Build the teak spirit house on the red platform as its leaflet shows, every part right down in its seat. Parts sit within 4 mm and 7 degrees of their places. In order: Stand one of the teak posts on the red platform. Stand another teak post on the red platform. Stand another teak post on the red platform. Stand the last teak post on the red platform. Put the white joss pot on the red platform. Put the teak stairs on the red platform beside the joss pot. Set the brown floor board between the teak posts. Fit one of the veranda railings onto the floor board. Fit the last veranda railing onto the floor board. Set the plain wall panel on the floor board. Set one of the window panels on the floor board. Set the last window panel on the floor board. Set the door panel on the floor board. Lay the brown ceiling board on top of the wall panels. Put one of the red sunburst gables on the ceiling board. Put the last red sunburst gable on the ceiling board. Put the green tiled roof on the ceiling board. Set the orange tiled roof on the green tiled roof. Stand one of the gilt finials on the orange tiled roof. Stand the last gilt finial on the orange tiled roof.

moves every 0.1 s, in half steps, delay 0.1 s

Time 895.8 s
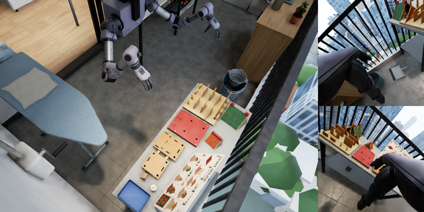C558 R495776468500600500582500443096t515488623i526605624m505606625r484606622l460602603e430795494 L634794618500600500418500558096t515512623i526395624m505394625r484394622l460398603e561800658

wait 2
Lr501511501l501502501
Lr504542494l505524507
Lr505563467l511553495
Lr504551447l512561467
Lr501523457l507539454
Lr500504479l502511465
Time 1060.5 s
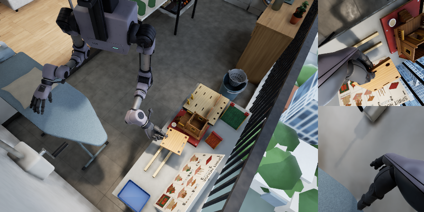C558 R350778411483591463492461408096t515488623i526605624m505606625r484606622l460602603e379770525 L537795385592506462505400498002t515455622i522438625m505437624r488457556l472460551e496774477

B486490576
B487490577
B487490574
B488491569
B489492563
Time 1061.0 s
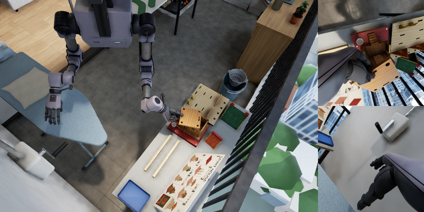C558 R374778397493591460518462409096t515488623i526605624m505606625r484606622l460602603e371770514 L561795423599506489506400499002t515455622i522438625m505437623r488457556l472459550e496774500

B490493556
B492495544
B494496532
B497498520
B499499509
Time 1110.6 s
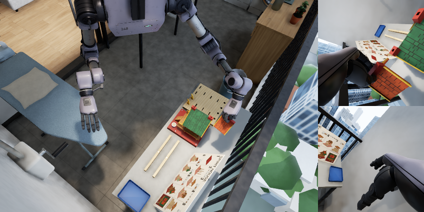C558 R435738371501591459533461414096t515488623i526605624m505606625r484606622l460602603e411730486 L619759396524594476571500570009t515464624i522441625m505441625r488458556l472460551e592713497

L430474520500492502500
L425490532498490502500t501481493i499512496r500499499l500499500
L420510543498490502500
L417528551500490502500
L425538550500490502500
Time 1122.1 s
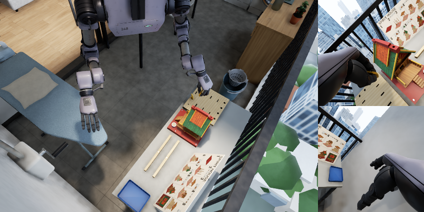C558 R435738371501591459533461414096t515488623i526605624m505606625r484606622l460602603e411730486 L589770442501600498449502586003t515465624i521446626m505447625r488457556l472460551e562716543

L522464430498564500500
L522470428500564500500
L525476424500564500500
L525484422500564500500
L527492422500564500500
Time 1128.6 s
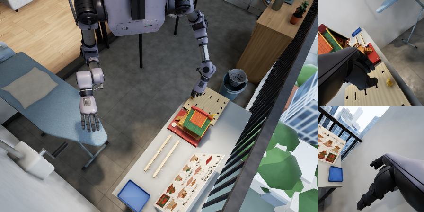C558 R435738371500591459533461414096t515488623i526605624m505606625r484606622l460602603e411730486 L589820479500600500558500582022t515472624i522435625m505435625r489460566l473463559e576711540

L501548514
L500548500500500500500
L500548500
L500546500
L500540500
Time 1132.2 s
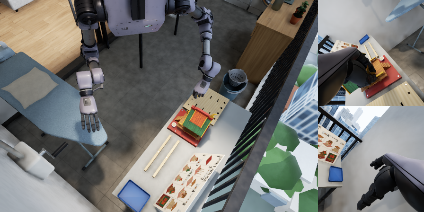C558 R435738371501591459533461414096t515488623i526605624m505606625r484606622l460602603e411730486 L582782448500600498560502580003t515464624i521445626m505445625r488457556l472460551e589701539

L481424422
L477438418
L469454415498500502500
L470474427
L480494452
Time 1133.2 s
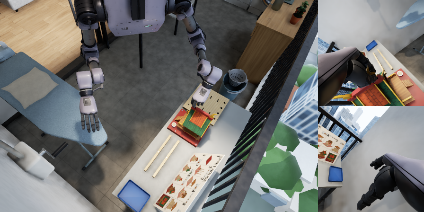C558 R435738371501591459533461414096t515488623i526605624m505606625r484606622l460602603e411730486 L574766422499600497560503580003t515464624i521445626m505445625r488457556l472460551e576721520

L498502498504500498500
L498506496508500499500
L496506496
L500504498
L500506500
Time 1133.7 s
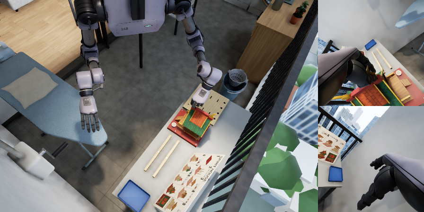C558 R435738371501591459533461414096t515488623i526605624m505606625r484606622l460602603e411730486 L573766421499600501560500580003t515464624i521445626m505445625r488457556l472460551e573723517

L500506500
L500508500
L502510500
L500514500
L500516500
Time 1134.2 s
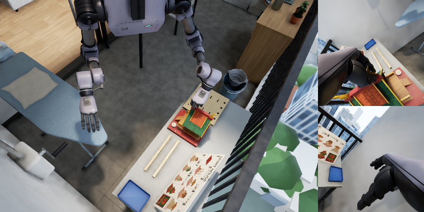C558 R435738371501591459533461414096t515488623i526605624m505606625r484606622l460602603e411730486 L573769421499600501560500580003t515464624i521445626m505445625r488457556l472460551e572724517

L500512502
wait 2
Lt501495499i500504499m500502499
Lt500501500i500501500m500501500
Li500499500m500499500
hold
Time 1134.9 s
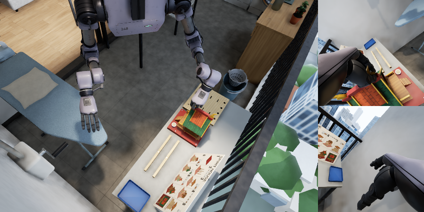C558 R435738371501591459533461414096t515488623i526605624m505606625r484606622l460602603e411730486 L573771421499600501560500580005t515465624i521445626m505445625r488457556l472460551e571724517

Lt500500499i500499500m500499500
Lt500501500i500499500m500498500
Lt500505500i501494500m500495500
Lt500508501i501490500m500491500r500502504l500501504
Lt500506500r500503506
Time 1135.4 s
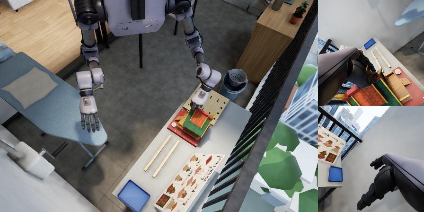C558 R435738371501591459533461414096t515488623i526605624m505606625r484606622l460602603e411730486 L573771422499600501560500580012t515468624i521441626m505441625r488457556l472460551e571724517

Lt500502500i500496500r500503507l500501504
Lr500501506l500501504
Ll500501504
L500486498
L500462498r500500501
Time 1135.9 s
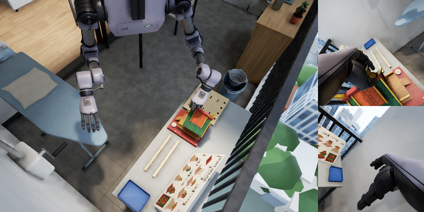C558 R435738371501591459533461414096t515488623i526605624m505606625r484606622l460602603e411730486 L573771421499600501560500580022t515472624i522435626m505435625r489460565l473462558e572724517

L500444500l500500501
L500438502
L498440504
L497448508
L492466525
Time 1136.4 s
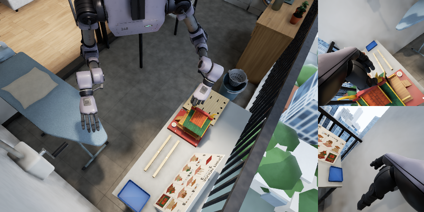C558 R435738371501591459533461414096t515488623i526605624m505606625r484606622l460602603e411730486 L573755422500600500560500580022t515472624i522435626m505435625r489460566l473462559e582717520

L482484551500500502500
L478504574
L483524587
L493544588
L509558579
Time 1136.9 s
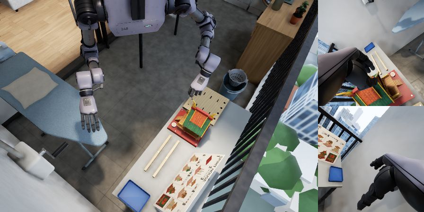C558 R435738371501591459533461414096t515488623i526605624m505606625r484606622l460602603e411730486 L569756439499600501560500580022t515472624i522435626m505435625r489460566l473462559e594696539

L520560566
L524550544
L518534526500500498500
L507514511
hold
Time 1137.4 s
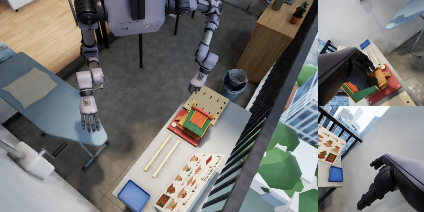C558 R435738371501591459533461414096t515488623i526605624m505606625r484606622l460602603e411730486 L573768452500600500560500580022t515472624i522435626m505435625r489460566l473462559e597687544

hold
hold
hold
hold
hold
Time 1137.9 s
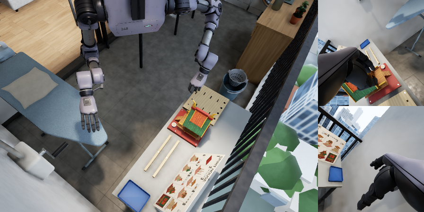C558 R435738371501591459533461414096t515488623i526605624m505606625r484606622l460602603e411730486 L573768452500600501560500580022t515472624i522435626m505435625r489460566l473462559e597687544

hold
hold
hold
hold
hold
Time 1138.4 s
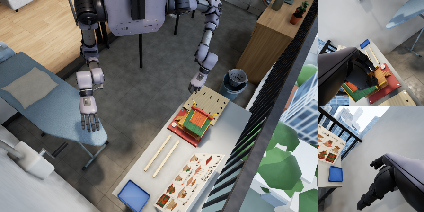C558 R435738371501591459533461414096t515488623i526605624m505606625r484606622l460602603e411730486 L573768452500600501560500580022t515472624i522435626m505435625r489460566l473462559e597687544

done
